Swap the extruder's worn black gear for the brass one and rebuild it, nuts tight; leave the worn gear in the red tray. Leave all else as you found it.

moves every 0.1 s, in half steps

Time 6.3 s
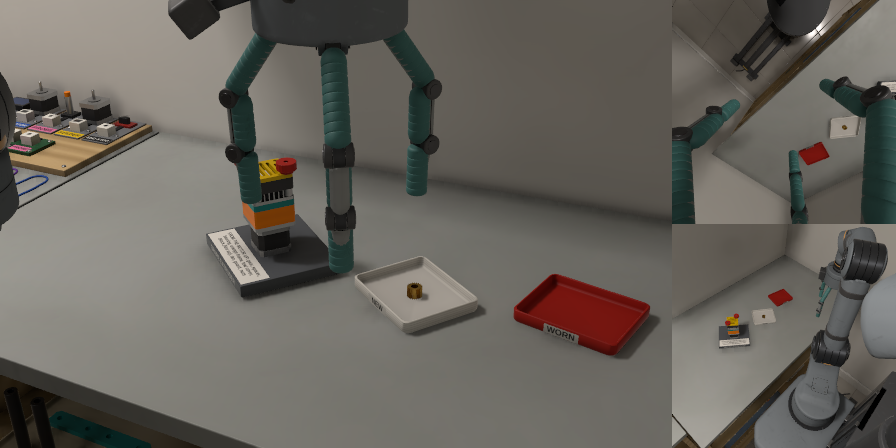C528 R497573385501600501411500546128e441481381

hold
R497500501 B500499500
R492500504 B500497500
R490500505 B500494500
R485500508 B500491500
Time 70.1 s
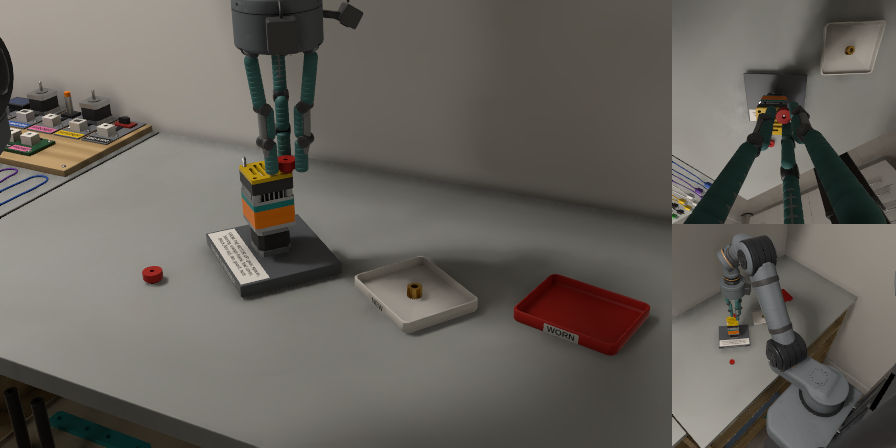C528 R482601484500600500596500471025e448496448

R500500500500384500500
R500500500500380500500
R500500500499380502500
R500500500499382502500
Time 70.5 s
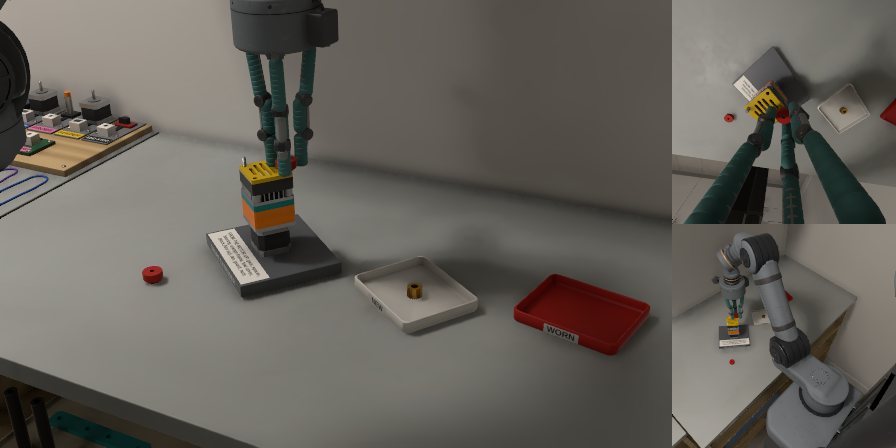C528 R482601484500600500583500556024e449496446

R500500500499382502500
R500500500499380502500
R500500500499380502500
R500500500499382502500
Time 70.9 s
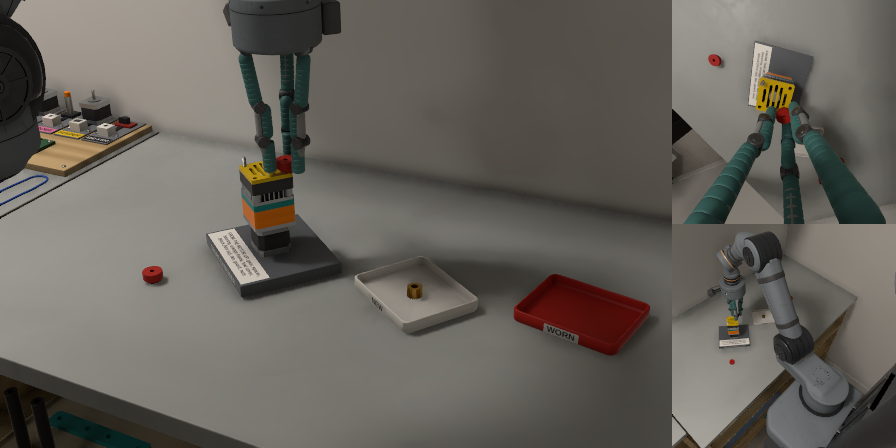C528 R482601484501600500508500600024e451495445

R500500500499382504500e518502489
R500500500499380504500
R500500500499380502500
R500500500499380502500
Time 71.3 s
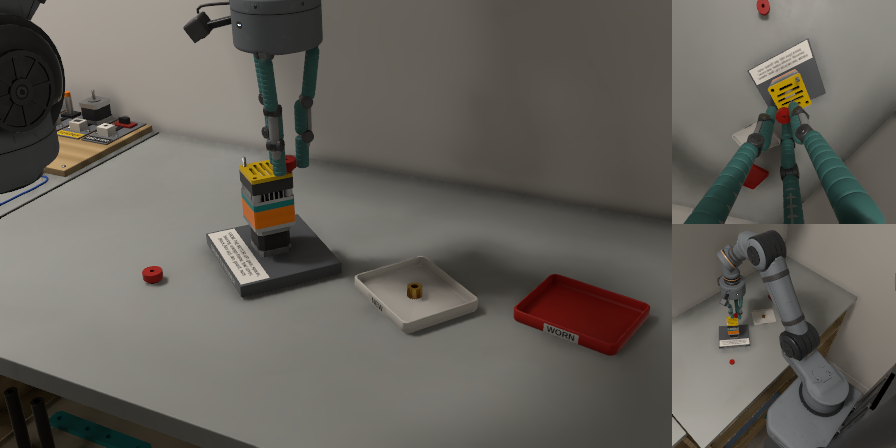C528 R481601484500600500427500569024e454495443

R500500500499382502500
R500500500499382502500
R502500501499380502500
R502500501499380502500
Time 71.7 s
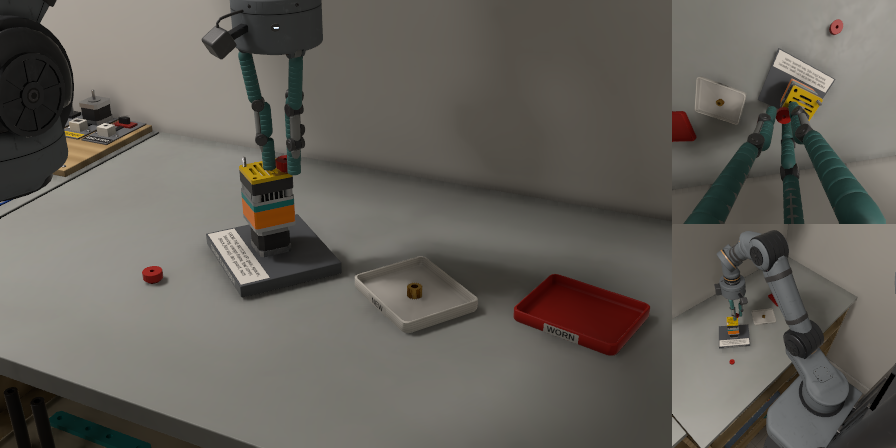C528 R481601484500600500401500486024e455496442

R502500501499382502500
R502500501500382500500
R502500501500380500500
R500500500500380500500
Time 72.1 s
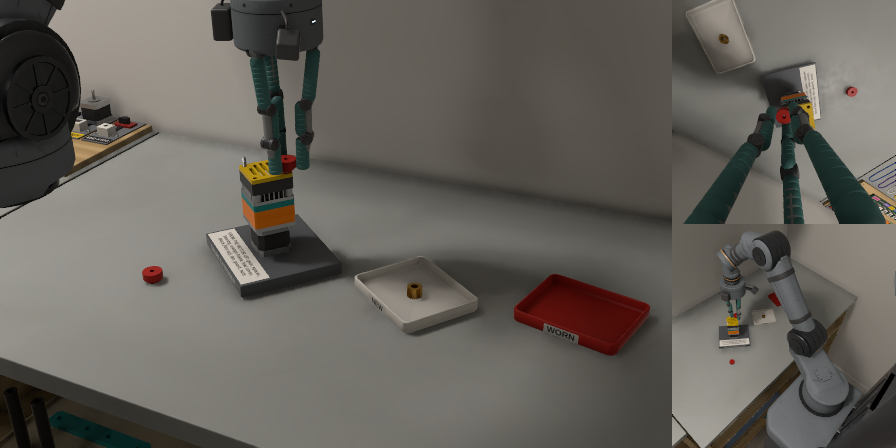C528 R481601484500600500449500414024e457497440

R500498500500382500500
R500496500499382502500
R500492500499380502500
R500492500500388500500
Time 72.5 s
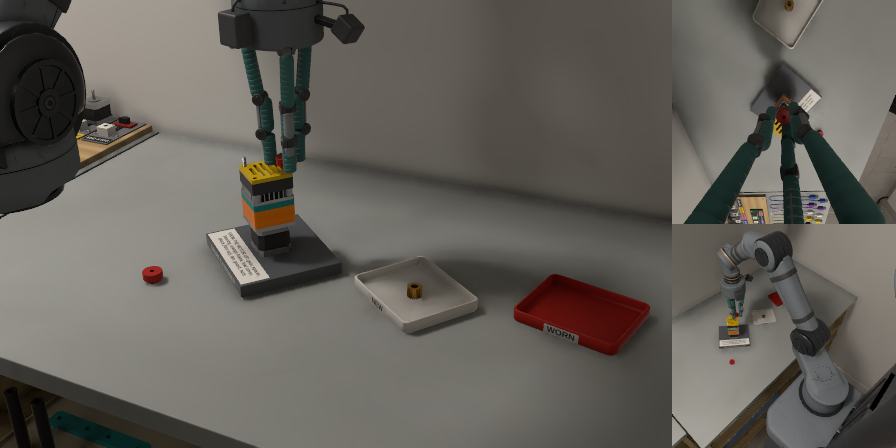C528 R482600484500600500524500403024e458497439

R500494500500430500500
hold
hold
R499500502500500500500
R500500500
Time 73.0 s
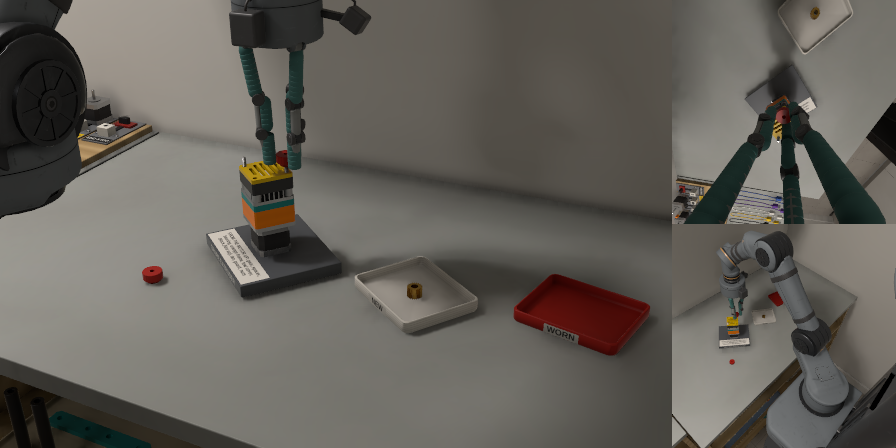C528 R481600484500600500553500415024e458497439

R500498500
R500486500
R501474496500502500500
R503468476500506500500
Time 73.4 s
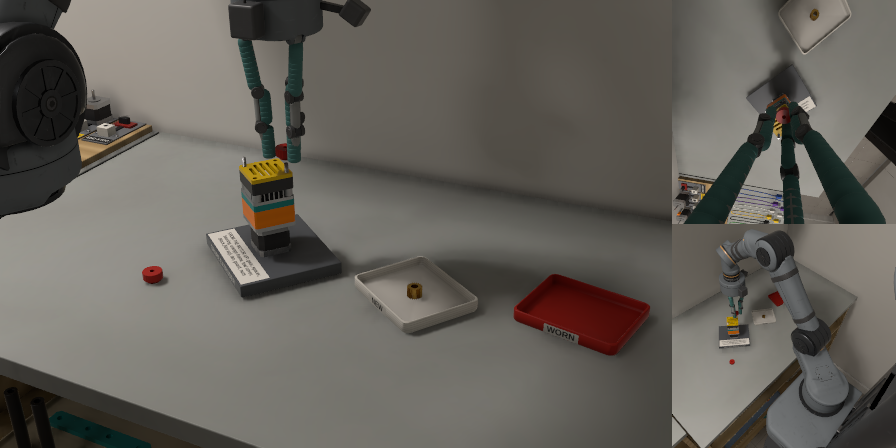C528 R482597484500600500552500415024e457496437

R507468450500512500500
R512488422500518500500
R514514402499522502500
R512544401499526502500
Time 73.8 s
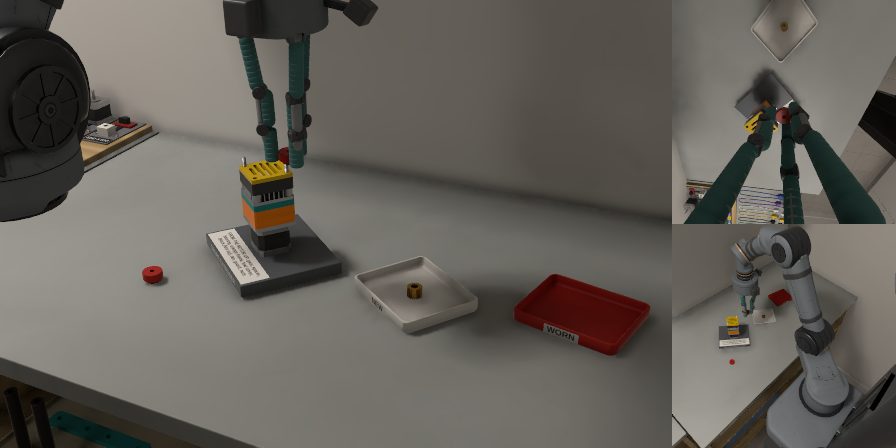C528 R484595468500600501541501409024e457490425

R510566413497530501500
R508586433498532499500
R506598454500530500500
R503604471500524500500
